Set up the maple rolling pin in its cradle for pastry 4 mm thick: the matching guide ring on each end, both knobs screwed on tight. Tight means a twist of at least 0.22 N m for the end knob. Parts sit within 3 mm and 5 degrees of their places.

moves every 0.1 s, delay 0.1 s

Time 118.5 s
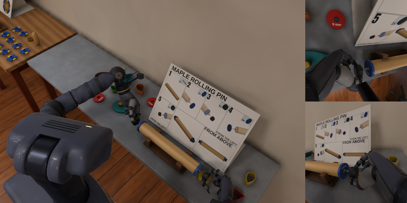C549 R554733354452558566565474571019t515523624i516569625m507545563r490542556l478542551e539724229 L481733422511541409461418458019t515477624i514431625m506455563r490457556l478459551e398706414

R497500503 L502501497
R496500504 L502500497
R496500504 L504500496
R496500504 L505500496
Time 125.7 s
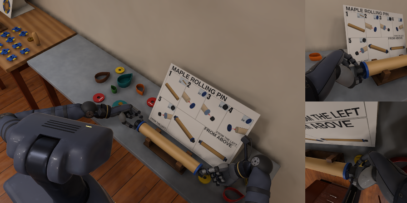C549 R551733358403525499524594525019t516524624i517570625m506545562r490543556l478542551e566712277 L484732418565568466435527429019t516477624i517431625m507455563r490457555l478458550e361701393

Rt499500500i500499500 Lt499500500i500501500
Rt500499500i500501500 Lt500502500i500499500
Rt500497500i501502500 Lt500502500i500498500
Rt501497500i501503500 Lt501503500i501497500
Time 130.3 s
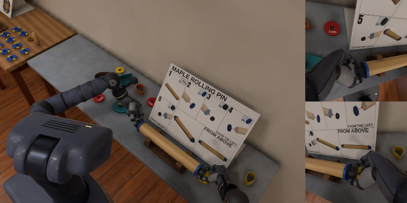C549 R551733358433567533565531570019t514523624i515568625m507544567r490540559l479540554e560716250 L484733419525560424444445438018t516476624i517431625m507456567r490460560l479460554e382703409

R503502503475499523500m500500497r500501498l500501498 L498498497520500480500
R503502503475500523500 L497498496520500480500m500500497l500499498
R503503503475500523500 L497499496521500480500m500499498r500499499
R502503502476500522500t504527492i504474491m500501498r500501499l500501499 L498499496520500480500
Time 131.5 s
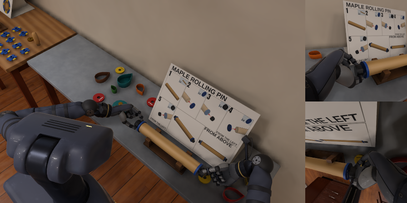C549 R551733359402521498520596522019t515524624i515569625m507545562r490542556l478541551e567710278 L484733418562569464434521428018t516476624i518430626m507455563r490458556l478458551e361699395

R500500500502500498500t500501500i500499500 L500499499499501501500t500499500i500501500
R500499500506500495500t500499500i500501500 L501499500496501504500t500501500i500498500
R500498500510501491500t500497500i500502500 L501499501492500508500t500502500i501497500
R499497499518501484500t500496500i500503500 L502500502486500513500t500503500i501497500
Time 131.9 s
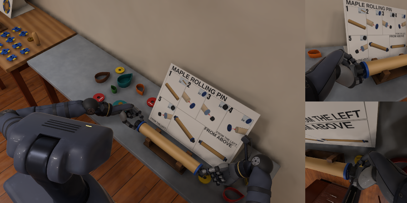C549 R552733359404528500527592529022t515522624i515572626m507545562r490542556l478541551e567711275 L484732418558570459433513427022t516479624i517428626m507455563r490458556l478458551e363699397

R499497498524500478500t500493500i500505500m500499503r500499502l500499501 L503500503480500519500t500506500i500495500m500501503r500501502l500501501
R498497497528500475500t500495500i500505500m500499507r501497503l501497503 L503501504476500522500t500505500i499496500m500501507r501503503l501503503
R498497497530500473500t500498500i500503500m500499509r500499506l501498505 L503501504475500523500t499503500i498498500m500502507r500501506l500501504
R497497496530500473500m500499507r500499504l501499503 L503501504475500523500m500501507r500501504l501501503
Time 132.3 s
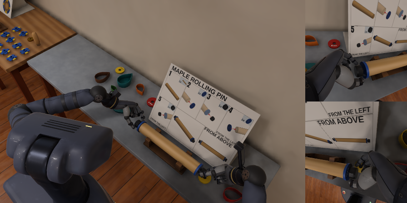C549 R552733359420558517555558560029t514516624i515577626m507543569r490540559l479539554e565713258 L484733418537567435436468430029t516484624i517423626m507456569r490460559l478460553e375701406

R496497496530501473500m500500505r500500503l500500502 L502502503475500524500m500500505r500500503l501501506
R496498496530501473500r500500502l500500504 L502503503475500524500i499500500r500500502
R496499496530500473500r500500502l500501503 L502503502475501524500r500500502
R496500496529500474500m500500501r500500502l500501503 L502503502476501523500r500500502
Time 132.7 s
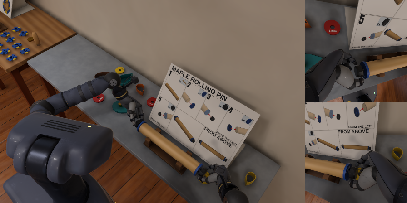C549 R551732358448571547568501574029t514517624i515577626m507543573r490540563l478539558e556715238 L485733419516547413455425451029t515484624i515423626m507457574r490460563l479461559e393704414

R496501496527500476500r500500502l500500502 L502504502478500521500r500500502
R497502497521500482500r500500502 L501503501484500516500r500500502
R499502499514501489500r500500502 L500502500490500510500
R500502500507501495500l501500500 L500501500495500505500
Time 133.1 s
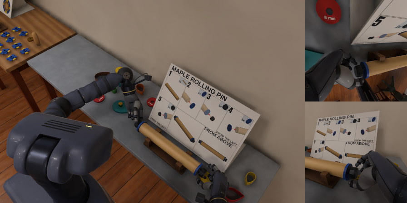C549 R551732358467565569562460568029t514517624i515577626m507543574r490540565l478539560e545719229 L485733419508526404476407473029t515484624i515423626m507456574r490460565l479461559e406704417

hold
R500501500500500500500
hold
Rt500504500i500495500 Lt500495500i500505500
R501500500t500512500i500487500 L500500500501501499500t500488500i500512500
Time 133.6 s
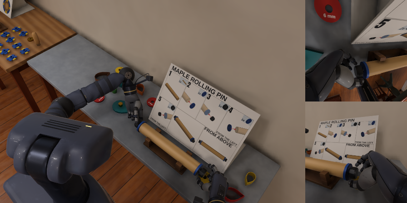C549 R551732358468564570561458567029t514517624i515577626m507543574r490540566l479539560e544720228 L485733419507524403477406474029t515484624i515423626m507456574r490460566l479461559e407704417

R501500500499500501500 Lt500488500
R500500500498500502500t501504499i501496499 L500500499501500499500t500496499i500505499
R500500501498500502500t501512497i502490497m500500498r500501498l500500498 L500500499502500498500t501487497i502513496m500500498r500499498l500499498
R501500501496500504500t503522493i504479492m500500497r500500497 L500500499504500496500t502477493i504524492m500500497r500500497l500500497
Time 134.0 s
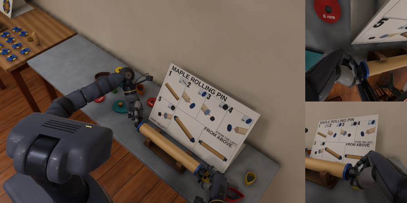C549 R551732358467565569562460568020t514521625i515570626m507543574r490540566l479539560e545720229 L485733419507526404476407473020t515478625i515430626m507456574r490460566l479461559e406704417

R501499501492500507500t503528492i504475491m500500497l501500497 L499499499507500494500t502472491i504527490l501500497
R502499502485500513500m500500497r500500497 L499497499512500489500t502470490i504528490m500500497r500500497l501500497
R502499503480500518500t503529491i503474491m500500497r500500497l501500497 L499497499517500484500m500500497r500500497
R503499503477500521500i503475491m500500497 L498497499520500481500t502472491m500500497l500500498
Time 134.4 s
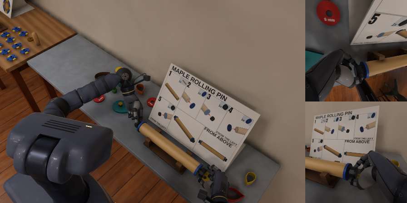C549 R551733358457569558567481572019t514522624i517568625m507543570r490540562l479539557e552716234 L485733419511538408464415461018t515476624i514431625m507456570r490460562l479461556e398704415

R503500503475500523500m500500497r500500497l500500498 L497497498520500481500m500500497r500500497l500500498
R504501504474500523500t504529491m500500497l500500498 L497497498521500481500
R503501504474499523500 L497497498521500480500m500500497r500499497l500499498
R503501503475499523500m500500497r500501498l500501498 L497498497521500480500
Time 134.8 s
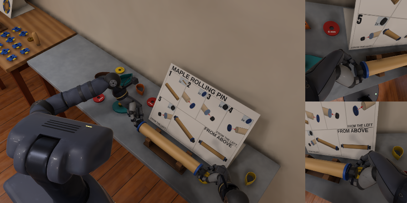C549 R551733358433567532565531570019t514522624i517568625m507543566r490540559l479539554e562713249 L485733418525560424443445439018t515476624i514431625m507456567r490460559l479461553e382702409

R503501503475500523500 L497498497521500480500m500500497l500499498
R502501503475500523500 L497498497521500480500
R502502503475499523500t505530490m500501499r499501498l500501499 L496499497520500480500m500499498r499499499l500499499
R502502503476499522500 L496499497520500480500
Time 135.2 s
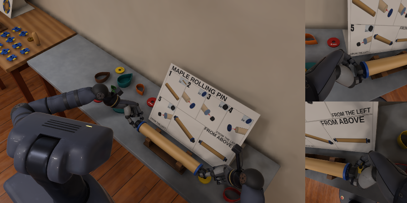C549 R551733358413548510546574550018t515523624i517568625m507543564r491541558l479540552e567711266 L484732418544571444433485428017t515476624i514431625m507456563r490459557l479460551e368699402

R502503503478500521500 L497500497519500482500
R501502502483500516500m500501499r500502499l500501499 L497500497514499486500r500498499l500499500
R501501502489500510500 L498500498508499491500
R501500501495500504500 L499500499504500496500
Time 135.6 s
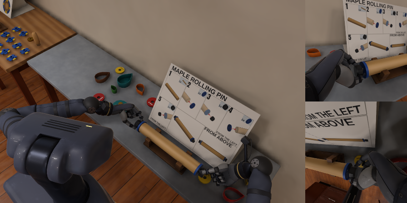C549 R551733358403524499523594525019t515523624i517569625m507545563r490542556l478542551e567710277 L484732418561570462433518428018t515475624i514430625m507455563r490458556l478458551e361699395

R501500501499500501500
hold
hold
Rt502515497i500486497 Lt500486497i502515496
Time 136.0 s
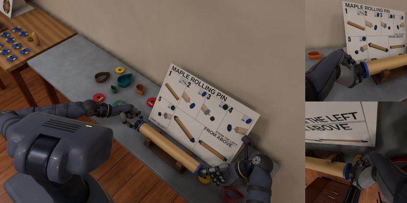C549 R551733358402521498520595522019t515524624i517569625m507545562r490543556l478542551e567710278 L484732418562569464434522428018t515476624i514430625m507455563r490457556l478458551e361699395

Rt500501500i500499500 Lt500499500i500501500
Rt500498500i500501500 Lt500502500i500499500
Rt500497500i501502500 Lt500503500i500498500
Rt500497500i501503500 L499500500t500504500i500497500
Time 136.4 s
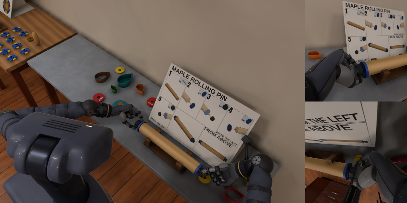C549 R552733359402521498520595522022t515522624i516571626m507545562r490543556l478542551e567710278 L484732417562569463434522428021t515477624i514428626m507455563r490457556l478458551e361698395

Rt500494500i500505500m500499503r500499502l500499501 Lt500506500i500494500m500501503r500501502l500501501
Rt500496500i499505500m500499506r500496503l500500503 Li501495500m500501506r500503503l501502505
Ri499503500m500500507r500499505l500499504 Lt500503500i501498500m499500507r500501505l500501503
Ri499501500m500500506r500499504l501498506 Lm499500506r500501503l501501506
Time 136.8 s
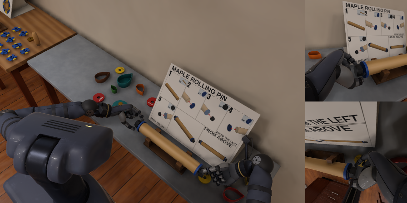C549 R552733359402521498520595522029t515517624i516576626m507544567r490541558l478541553e567710278 L484732417562569463434521428029t515483624i514422626m507456567r490459558l478460554e361698395

Rm499500505r500502505 Lm500500506r500499505l501501504
Rm499499504r500499505l500499502 Lr500501505
Rr500499504l500500502 Lm500500503r500501505l500500502
Rm500500502 Ll500500501
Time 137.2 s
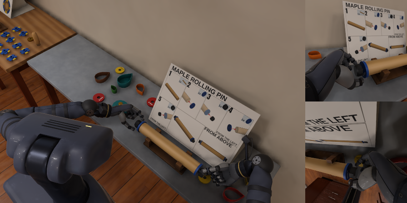C549 R552733359402521498520595522029t515517624i515577626m506544573r490541564l478539558e567710278 L484732418562569463434521428029t515484624i515423626m507456574r490459564l479461558e361698395

Rr500500501
hold
Le500505497
Le502517490
Le505528483
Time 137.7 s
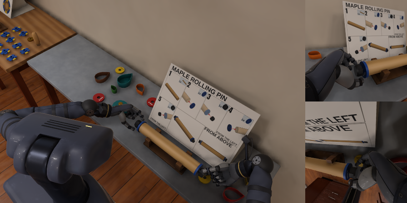C549 R552733359402521498520595522029t515517624i515577626m506544574r490540566l478540559e567710278 L484732418562569463434521428029t515484624i515423626m506456574r490460566l479461559e361701393

Le508532479
Le510532479
Le513532479
Le516532478
